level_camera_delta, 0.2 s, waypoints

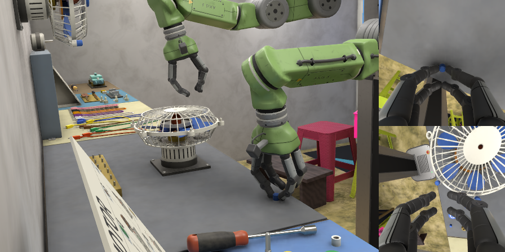R -4 169 1221, 22 97 4, -96 22 -17, 21, tips 18 -18 146, 18 18 146, -18 18 146, -18 -18 146. L 166 337 852, 11 98 13, -75 0 66, 10, tips 18 13 147, 18 -12 146, -18 -9 145, -18 7 145. Base. Camera 355, -1 22 98, 100 7 0

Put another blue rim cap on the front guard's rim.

R500500500500500500499i500499500m500499500r500501500 L501501500500500500490t500494498i500506498m500501499r500498499 B500500500
